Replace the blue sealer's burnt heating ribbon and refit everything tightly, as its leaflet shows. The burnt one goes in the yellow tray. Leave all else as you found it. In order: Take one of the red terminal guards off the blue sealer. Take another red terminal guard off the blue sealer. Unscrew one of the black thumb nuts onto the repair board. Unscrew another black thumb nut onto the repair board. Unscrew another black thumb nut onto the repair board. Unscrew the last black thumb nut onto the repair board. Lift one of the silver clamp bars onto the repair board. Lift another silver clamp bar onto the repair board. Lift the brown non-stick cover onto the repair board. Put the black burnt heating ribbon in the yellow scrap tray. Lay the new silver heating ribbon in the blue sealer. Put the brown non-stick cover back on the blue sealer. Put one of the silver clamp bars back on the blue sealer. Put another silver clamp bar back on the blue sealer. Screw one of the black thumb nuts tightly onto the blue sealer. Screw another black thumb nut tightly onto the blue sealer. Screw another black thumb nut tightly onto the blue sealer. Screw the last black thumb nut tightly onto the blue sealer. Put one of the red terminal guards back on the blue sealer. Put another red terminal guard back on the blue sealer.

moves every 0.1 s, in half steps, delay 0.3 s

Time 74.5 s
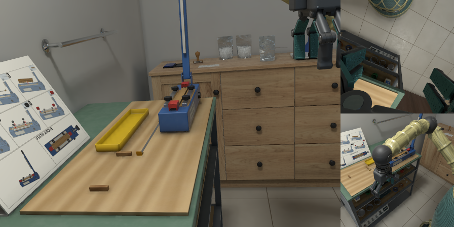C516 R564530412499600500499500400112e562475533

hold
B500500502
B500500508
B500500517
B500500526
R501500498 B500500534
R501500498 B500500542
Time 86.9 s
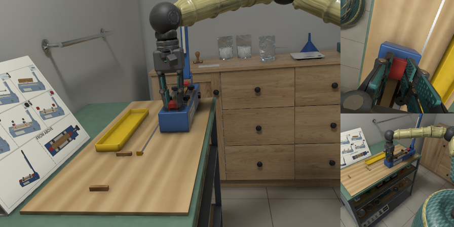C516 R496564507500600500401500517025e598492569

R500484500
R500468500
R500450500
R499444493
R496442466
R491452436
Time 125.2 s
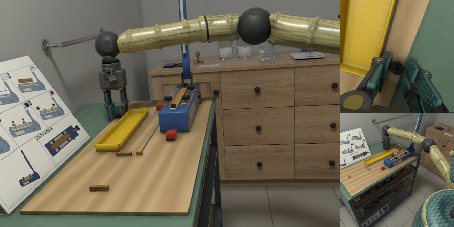C516 R447581553500600500401500515032e567520549

R535446503500554500500e535446524
R548472503500578500500e549446540
R554486504500588500500e554454547
R555490503498588499500e552458542
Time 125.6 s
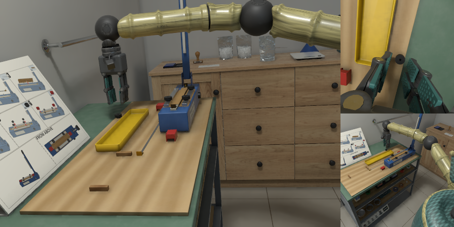C516 R449567553500600501405499531032e569514549

R555492503498588499500
R557490504498592499500
R559490505498594499500
R560490503498594499500
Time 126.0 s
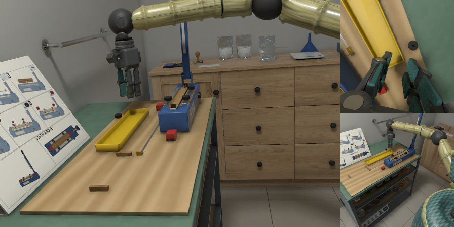C516 R463564553499600501451499587032e583501560

R558490502500596500500
R560490503500598500500
R562490504498598499500
R559490505498598499500
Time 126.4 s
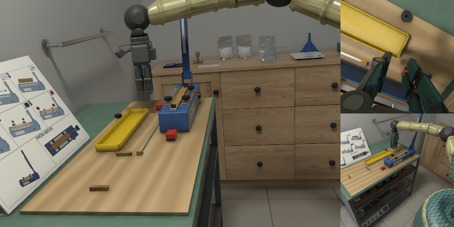C516 R476562554499600501521499598032e595491567

R560490503498598499500
R560488503499598497500
R560488503499598497500
R562490504498602499500
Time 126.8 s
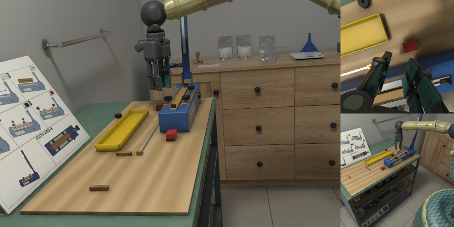C516 R487561555499600501576500564032e604483569

R563490502500602500500e552442485
R562488504501600498500e546442477
R554490502499590497500e542450477
R542492502498572499500
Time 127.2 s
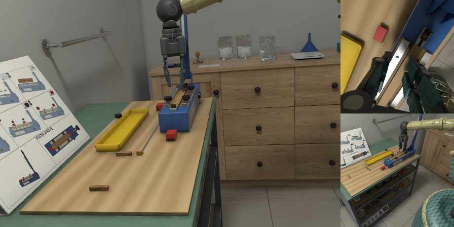C516 R501559556499600501600501493032e616473569

R524496502500540500500
R507498499
hold
hold
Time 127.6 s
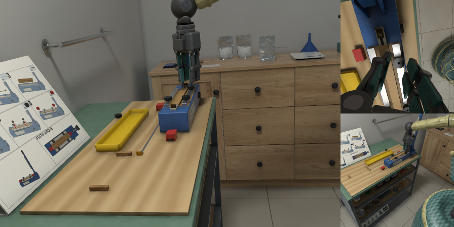C516 R512557557499600501577501437032e626461564

R500514500
R498528499
R498534499
R501528498
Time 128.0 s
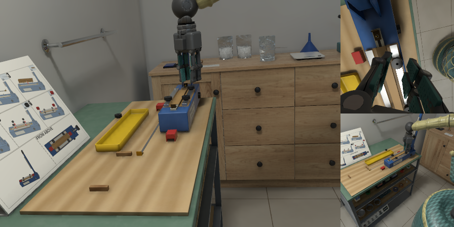C516 R512558557499600501577501436032e626461564

R501514498
hold
R500500500
R501500498501500498481
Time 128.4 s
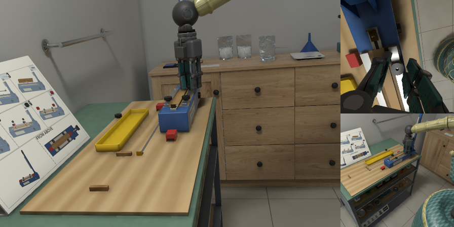C516 R512564557500600501577501437032e624463565

hold
R498500499500500500500
R500500500
hold
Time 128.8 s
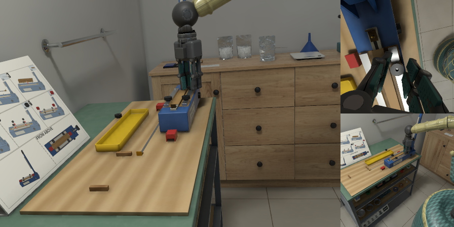C516 R512564557500600501577501437026e624463565

hold
R500500500500458500500
R500500500500414500500
R500500500500394500500
R500500500500390500500
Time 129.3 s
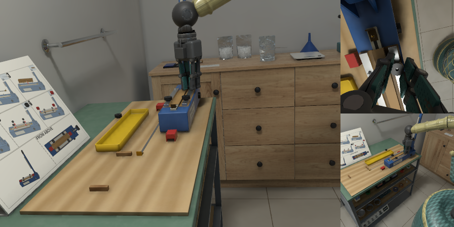C516 R512564557500600501580501440021e624464566

R500500500498390499500
R500500500498392499500
R501500498500394500500
R501500498500394500500
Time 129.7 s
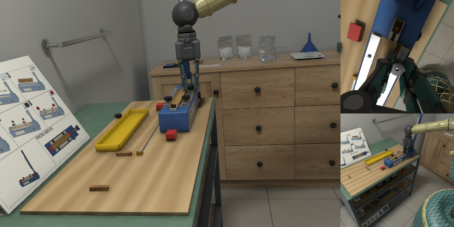C516 R512564557500600502599500516021e626473575

R501500498498394499500
R501500498498394499500
R501500498500394500500
R501500498500394500500
